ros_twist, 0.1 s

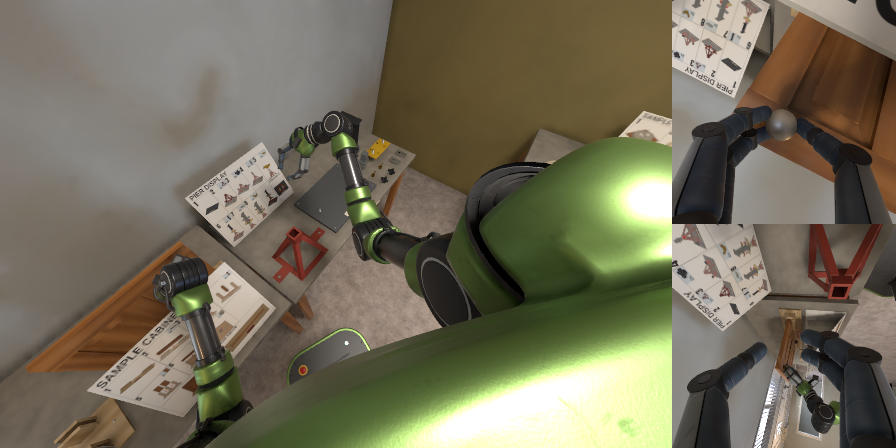R 676 -160 372, -1 63 -77, -91 -33 -27, 36, tips 0 -27 146, 12 26 146, -12 26 147. L 552 276 285, 78 15 -61, -45 81 -37, 21, tips 0 19 145, 12 -21 146, -12 -17 146. Base. Camera 94 -33 960, 45 -25 -86, -48 -88 0

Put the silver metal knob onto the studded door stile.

right_twist: {linear: {x: 0.000, y: 0.000, z: 0.000}, angular: {x: 0.00, y: 0.00, z: 0.00}}
right_gripper: {position: 0.036}
right_thumb: {thumb_x: 0.000, thumb_y: 0.000, thumb_z: 0.000}
right_index: {index_x: 0.000, index_y: 0.000, index_z: 0.000}
right_middle: {middle_x: 0.000, middle_y: 0.000, middle_z: 0.000}
left_twist: {linear: {x: -0.004, y: -0.001, z: 0.001}, angular: {x: 0.52, y: 0.23, z: 0.00}}
left_gripper: {position: 0.006}
left_thumb: {thumb_x: 0.000, thumb_y: 0.000, thumb_z: 0.000}
left_index: {index_x: 0.000, index_y: 0.000, index_z: 0.000}
left_middle: {middle_x: 0.000, middle_y: 0.000, middle_z: 0.000}
cmd_vel: {linear: {x: 0.000, y: 0.000}, angular: {z: 0.00}}
